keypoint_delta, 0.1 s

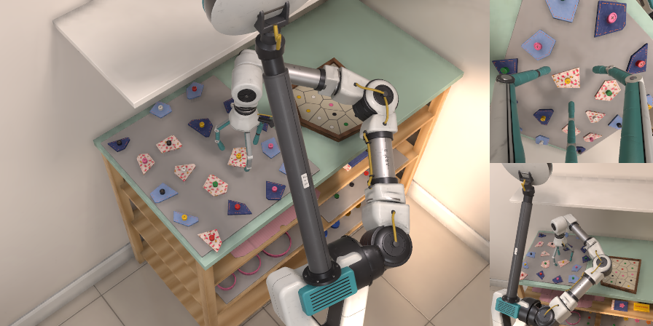R -6 1387 1029, -5 100 2, -71 -2 -70, 99, tips 0 -55 200, 49 28 200, -49 28 200. Base. Camera 1445, 0 81 58, 100 0 0

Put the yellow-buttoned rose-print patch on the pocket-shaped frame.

R495501512480499491513499515t500511500i490494500m510494500 B500500500
